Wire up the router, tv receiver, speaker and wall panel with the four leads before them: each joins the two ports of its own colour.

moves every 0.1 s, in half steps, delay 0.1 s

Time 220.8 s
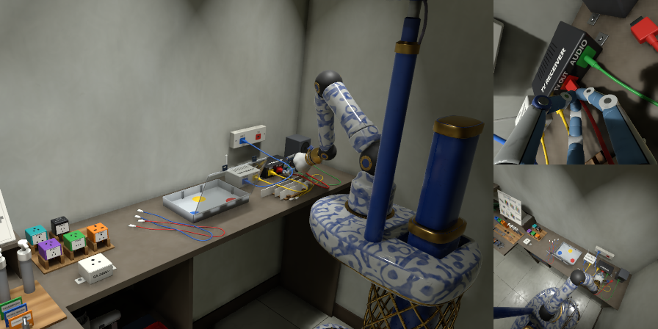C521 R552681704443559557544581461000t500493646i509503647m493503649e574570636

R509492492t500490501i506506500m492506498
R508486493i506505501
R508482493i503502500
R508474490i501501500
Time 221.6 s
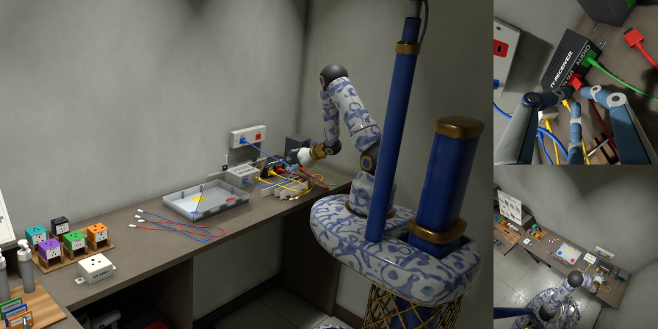C521 R556674701444559558544581461019t500482646i515509646m485509646e577563631

hold
R507460503497506499500
R517420509496514498500
R537414515496520498500
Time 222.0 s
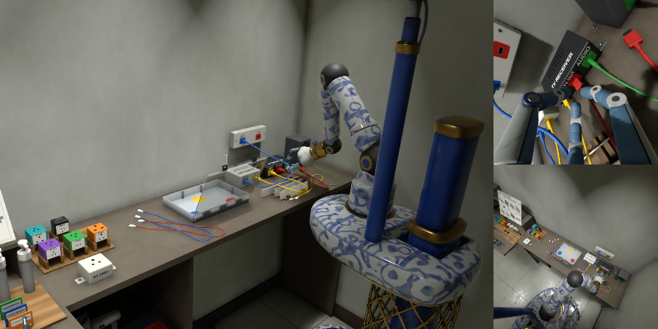C521 R557668702446560559543580458019t500482646i515509646m485509646e580556626

R556432527495522499500
R573474540493524497500
R575518544493524497500
R559556539492524498500
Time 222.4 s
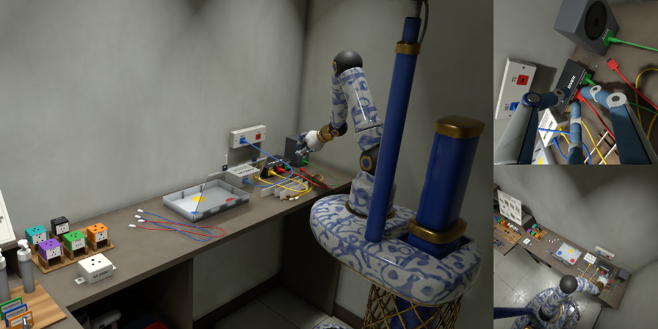C521 R570658708458564565537577448019t500482646i515509646m485509646e585552623

R542580531495522499500
R522584522496516498500
R510574513497512499500e476554542
R502544503e487532524
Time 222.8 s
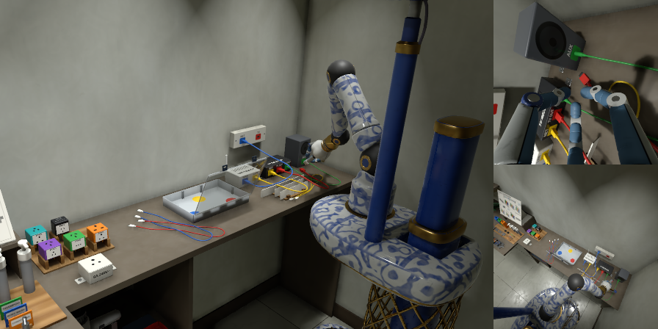C521 R578674715468567567530574440019t500482646i515509646m485509646e581564634

R500514500e495510508
Re497500499
hold
R498502504
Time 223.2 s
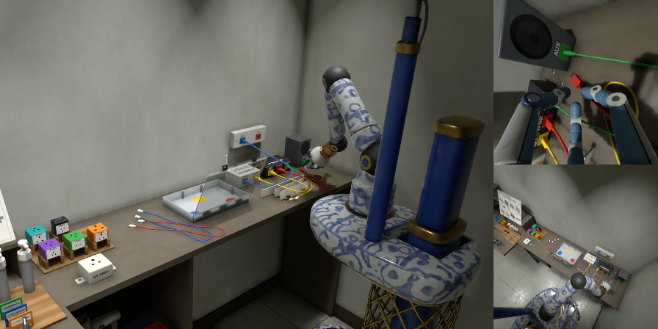C521 R579678715469567567528574439019t500482646i515509646m485509646e580565635

R493508516
R489518528501498497500
R488524526
R491524520
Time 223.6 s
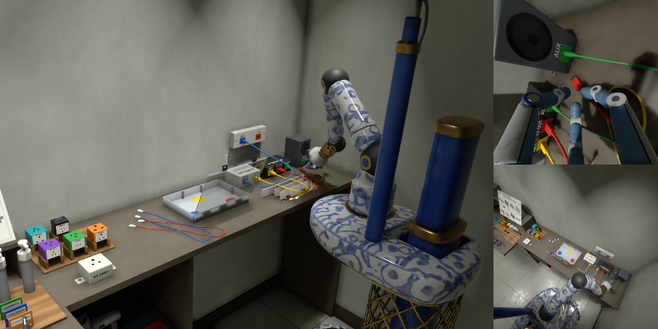C521 R577681719469567567530574440019t500482646i515509646m485509646e579570638

R496520509
R500518504
R499516503
R500516500
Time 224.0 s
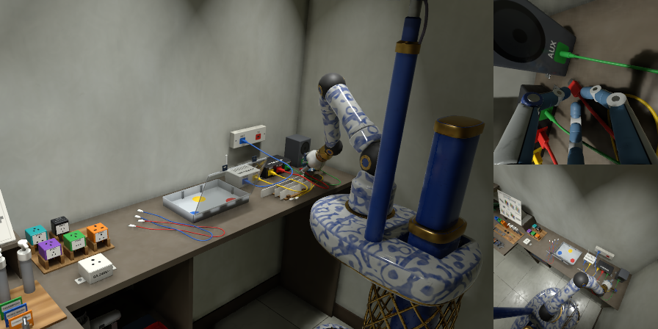C521 R576685721469567567530574440019t500482646i515509646m485509646e577574640

R500510500
R500506500m500501501
Rm500503502
Ri500503501
Rt500502500i498502501m501502501
Rt500505500i496500501m504500501
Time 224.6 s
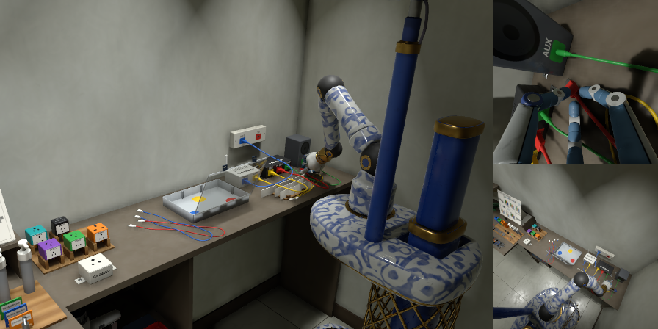C521 R576687721469567567530574440017t500483646i515506646m485506646e577575641

hold
Rt500505500i495500500m505500500
Rt500505500i495499500m505500500
Rt500505500i495499500m505500500
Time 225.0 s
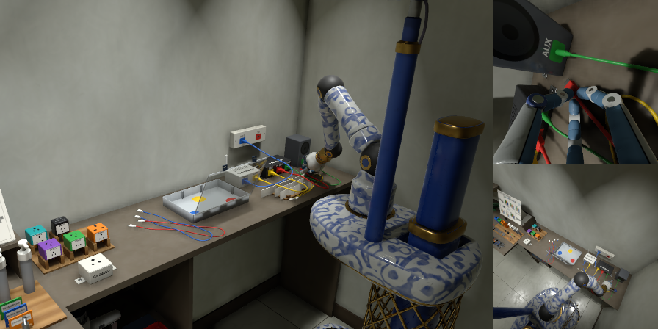C521 R576687721469567567530574440006t500489647i510504646m490504646e577575641

R500502500t500505500i498501500m505499500
Rt500500499i500502500m505499500
Rt500502499i497500499m503500499
R500500500t500505497i492497496m507498496
R500496500t500507497i490497495m508497495
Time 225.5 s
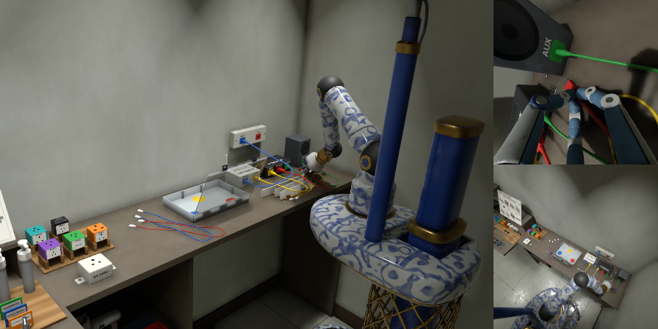C521 R576687721469567567530574440003t500491646i510503647m492503647e577575641

R500490500
R502486499t500504498i492497496m507498496
R502482499
R502478499m508497496
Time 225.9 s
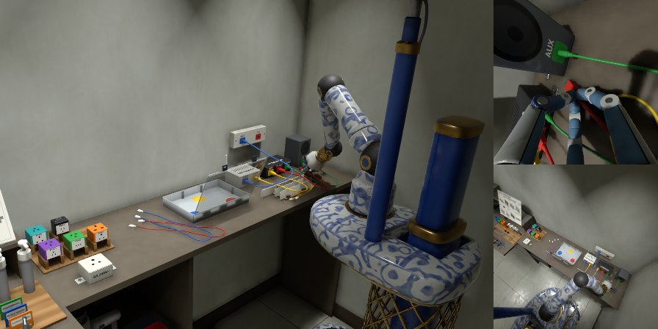C521 R576685721469567567530574440001t500493646i509504647m491503647e578572640

R501474497
R501474497i492497496
R501484497
hold
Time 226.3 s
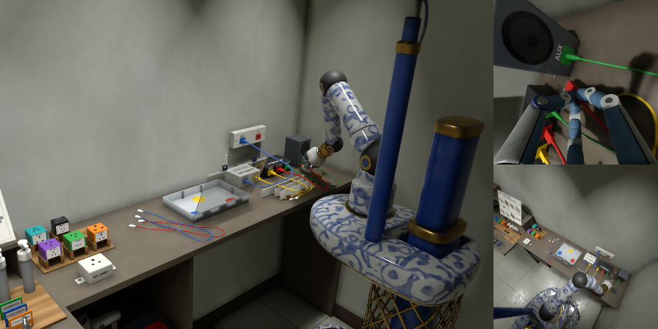C521 R576680720469567567530574440001t500493646i509504647m491503647e579569637

Ri491497496
Rt500504498
R500494500i491496496
R499464494500504500500
R492432486500506500500m509497495e511444456
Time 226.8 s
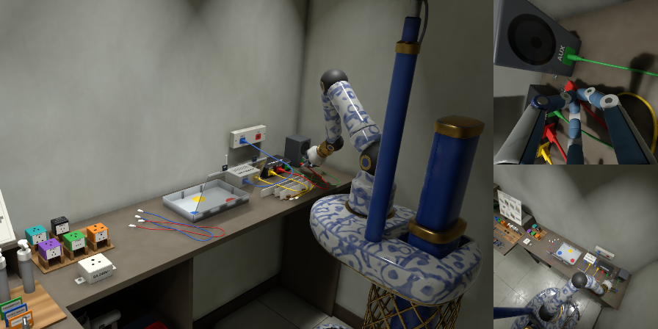C521 R576678720469567567530574440001t500493645i509504647m491503647e579566635

R480414479503504501500e517432443
R468408477505500504500e519434438
R452412478506492506500e516444441
R439422480507486508500
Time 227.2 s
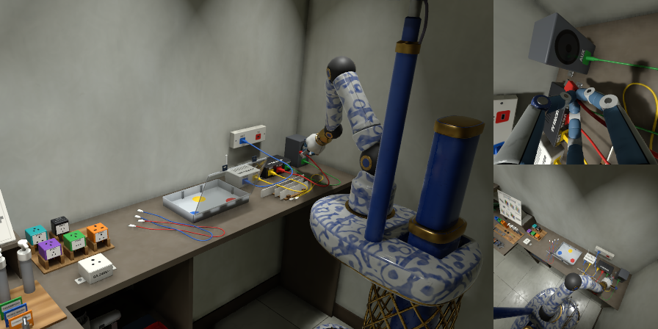C521 R571659716469565570527576441001t500493645i509504647m491503647e583552622

R425438484507484508500
R413452487510480508500
R405468489510478508500
R404484492509478507500
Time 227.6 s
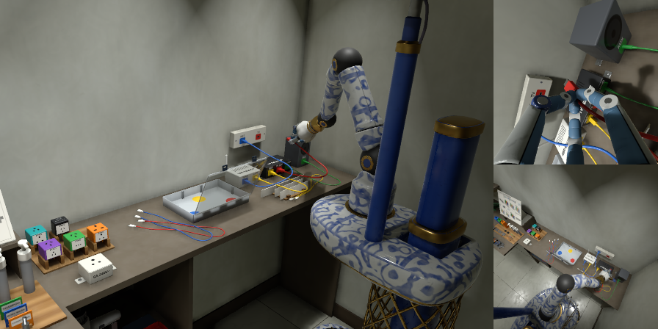C521 R553646713456558569530581450001t500493645i509504647m491503647e582548616

R408504499505480504500
R421516508502482503500
R440520517t500503499i493497497m508497497
R462518523500496500500t500504499i492497496m509497496
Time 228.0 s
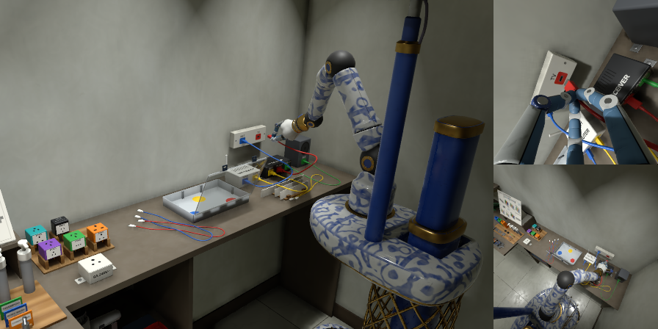C521 R534647713445555563534584457001t500493645i508504647m491503647e576553620

R480510514i493497496m508497496
hold
Ri492497496
hold
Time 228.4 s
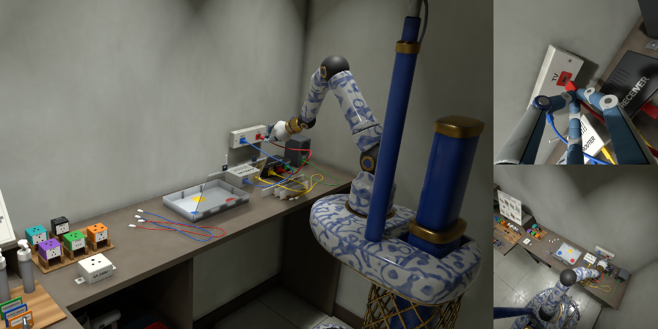C521 R530649716445555563535584457000t500494646i509504647m492503647e575555621

hold
R494498506497494499500
R491498512495490496500
R494500513494492494500
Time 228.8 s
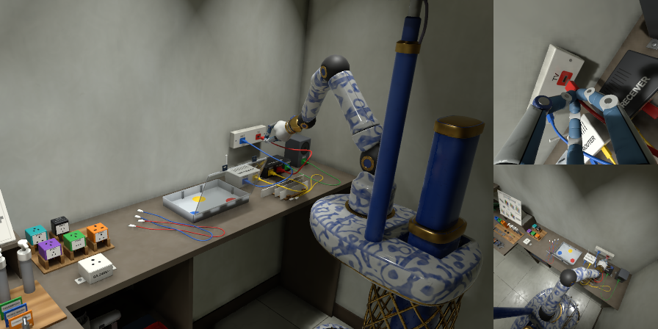C521 R529649716443556560537583457000t500494646i509504647m492504647e576555623

R493500509495494496500
R494500506
R496500505499498498500
R498500504499498498500
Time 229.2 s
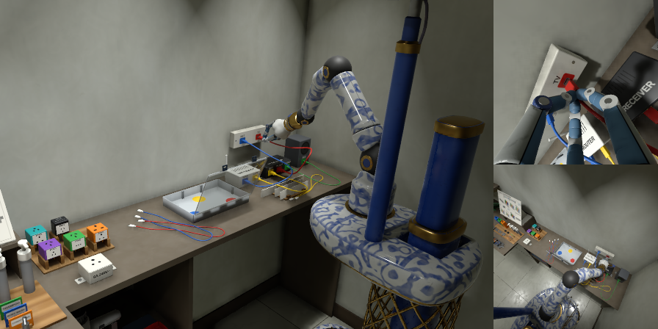C521 R528649718443559557540580457000t500494646i509504647m491504647e578556625

R496500505499498498500t500504498i491496496m509496496
R494498506499498498500m509496495
R494498506499498498500i491495495
hold
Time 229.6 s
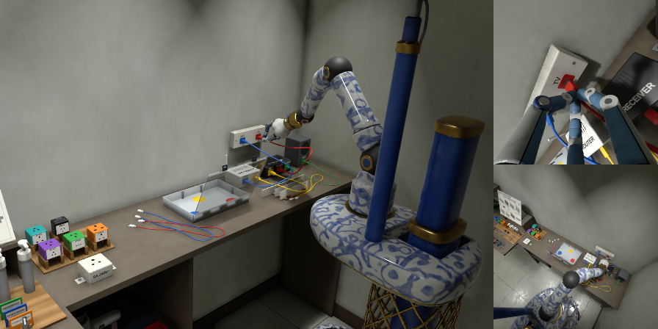C521 R528649719443561555542579456001t500495646i508505647m491505648e578556625

hold
hold
R496500500507498508500
R499500498513498513500
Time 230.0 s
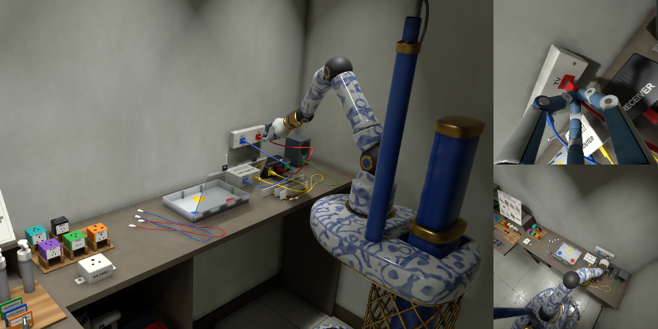C521 R528649719443560555542580457001t500495646i508505647m491505647e578556626

R497502499515500517500
R497500502516500516500
R492498507
R487498510
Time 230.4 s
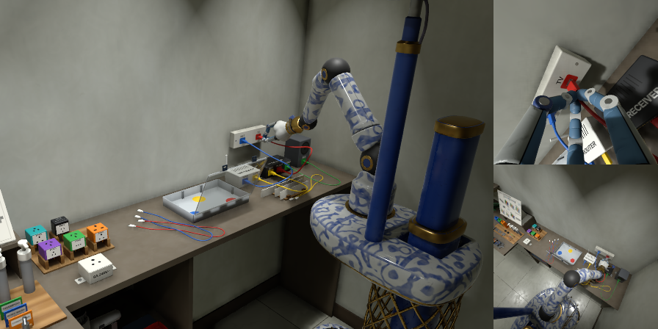C521 R528649719437548560534588466000t500495646i508505647m492505647e576558626

R483498510
R479498512
R479500515
R480500517
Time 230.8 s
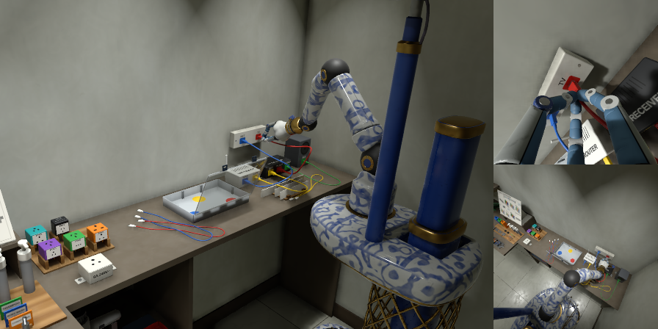C521 R527649719437548561534588466000t500495645i508506647m491506647e576559627

R479502520
R482500517
R479498520
R476500519m510493495
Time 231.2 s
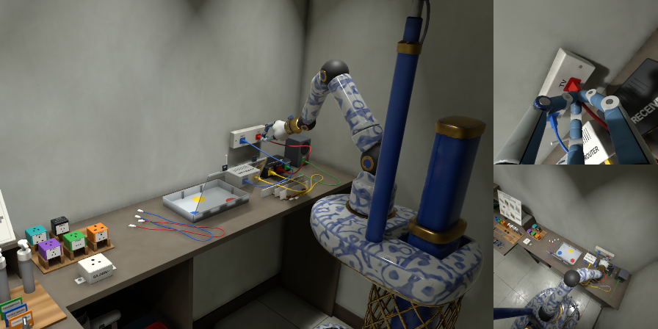C521 R526649720437549560534587465001t500496645i507508646m491507647e576559627

R475500517
R474500515
hold
hold
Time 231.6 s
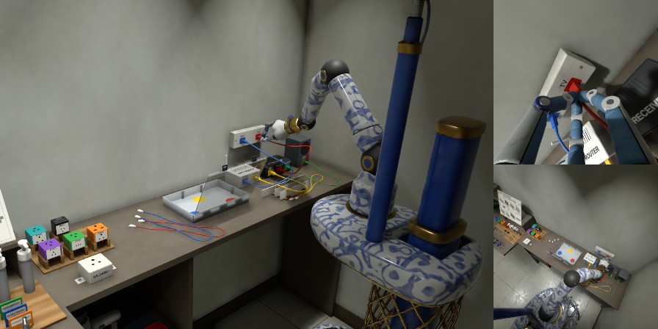C521 R526648720437549561534587465002t500497645i507509646m491508647e575559627

R490502506
R503502498
R508502493502500503500
R509502492
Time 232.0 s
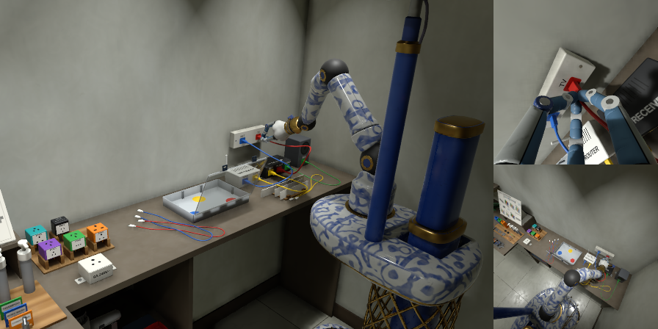C521 R526649720436548561534588466000t500495645i508506647m492505647e575559627

R508500490t500500499i495497497m505497497
R508500490t500493500i501501498m498502498
R508498490t500489500i505505499m494505499
R509498492t500490501i506505500m494506500
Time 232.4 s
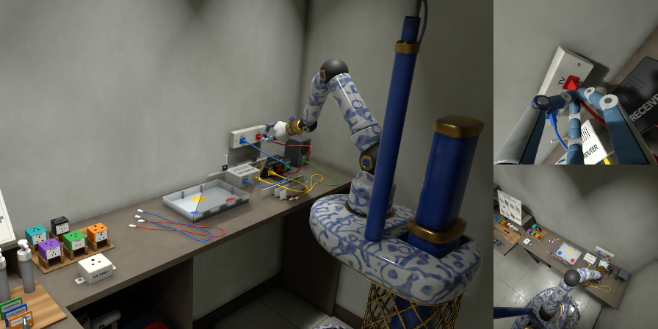C521 R528649718436547561533588466004t500491646i510504646m491504646e576558626

R508496493t500494501i506505501
R509492492i503502501m497502501
R512486486
R516482484e520480486
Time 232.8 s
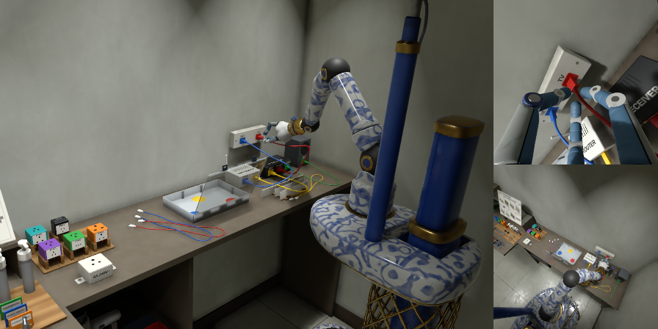C521 R530648716436547561533588466018t500483647i515509647m485509647e577556624

R510486489
hold
hold
hold
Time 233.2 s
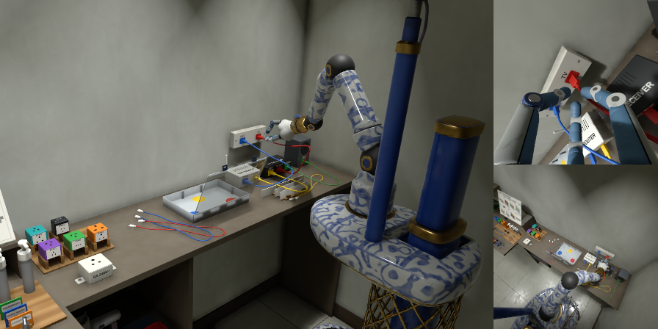C521 R531645714436547561533588466019t500483647i515509647m485509647e579554623

R511480487499500498500t500498500i502501500m498501500
R519460470498500497500t500492500i507504500m493504500
R524458455494500494500t500487500i511506500m488507500
R526468450493500492500t500483500i515508500m485508500
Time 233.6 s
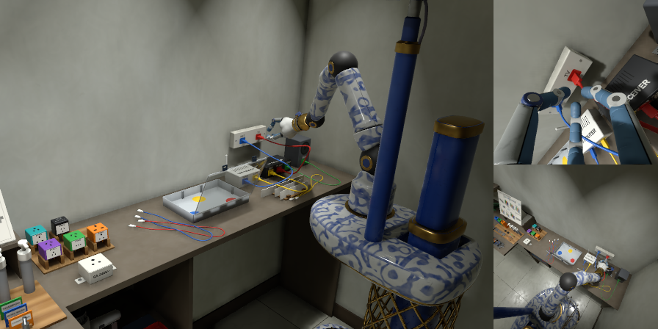C521 R534640710437549561534587465027t500478647i519511647m482511647e584548616

R524478443491500489500t500482500i516509500m484509500
R525486441488500488500t500482500i517510500m483509500
R524494439487500487500t500482500i517510500m483510500
R523502437487500487500t500482500i517510500m483510500
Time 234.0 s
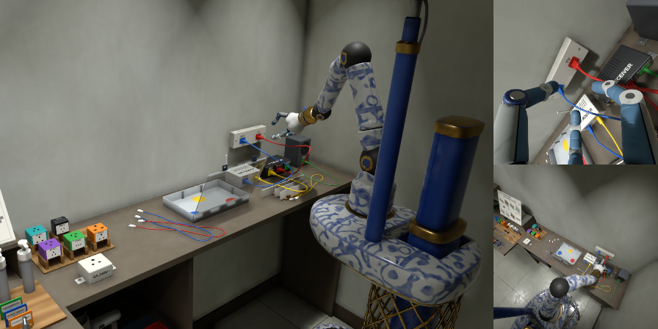C521 R540636698442558557540582459069t500457647i537521647m463521647e590540605

R523508437485500486500t500482500i517510500m483510500
R522516440485500486500t500482499i516510499m484510499
R521522441486500485500t500482499i516510499m484510499
R520528444486498485500t500486499i512507499m488507499
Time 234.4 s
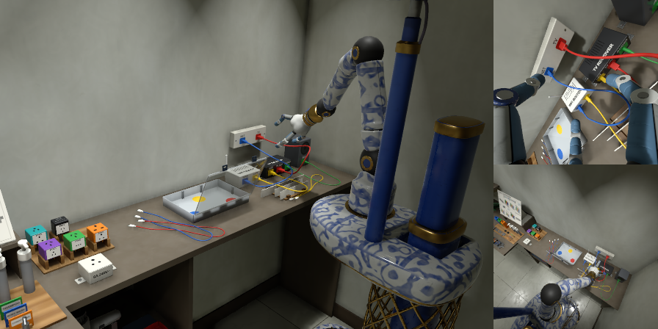C521 R546638684448569551548573451115t500434647i557533647m444533647e595536596

R519534447486498485500t500492500
R518540452485500486500
R517548455485500486500
R517552457486500485500
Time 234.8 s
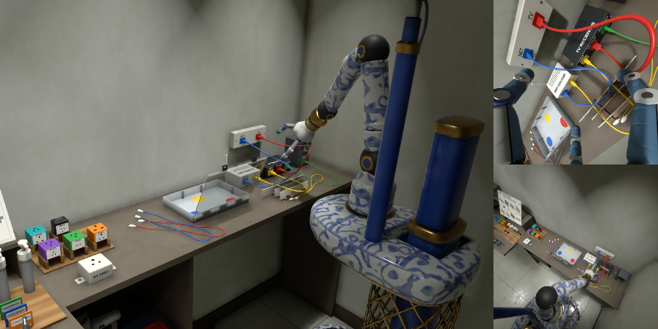C521 R550646672456579543556562444137t500423646i566538646m434538646e596536595

R513554464487500487500
R512558469491500489500
R509560476492500491500
R508558481493500492500
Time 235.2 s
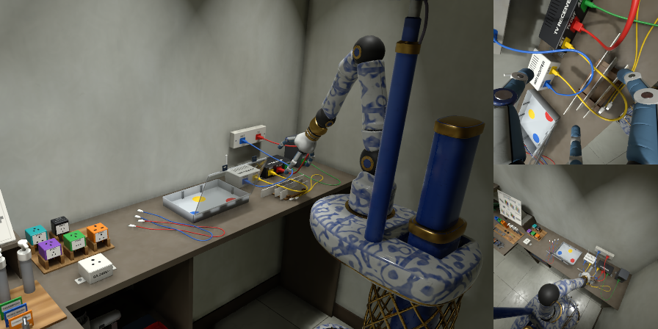C521 R553659665464586537561552440137t500423647i566538646m434538646e592538599

R504552488495500496500
R501540495
R502520499
hold
